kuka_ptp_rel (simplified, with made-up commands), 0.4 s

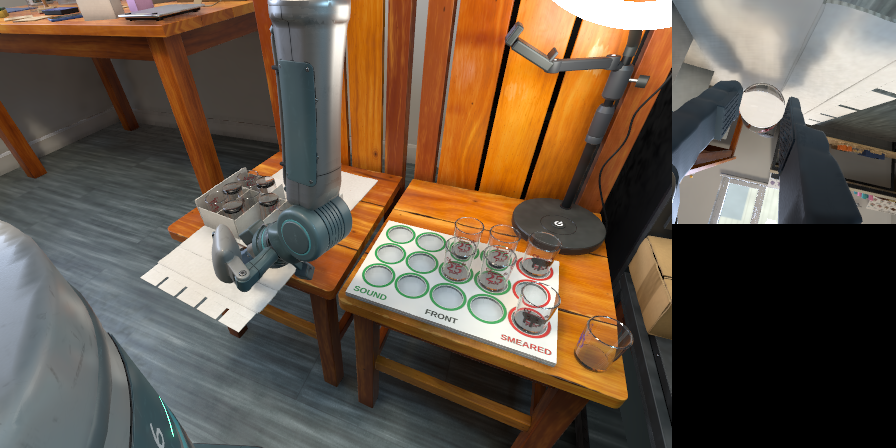R joints -32 80 108 -85 -51 -10, 263 367 456, -42 64 -64, -84 -55 1, 41. Torso joints 32. Base. Camera 249 -139 901, 31 72 -62, 90 -44 -7

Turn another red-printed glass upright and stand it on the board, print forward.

GRIP(60.0)
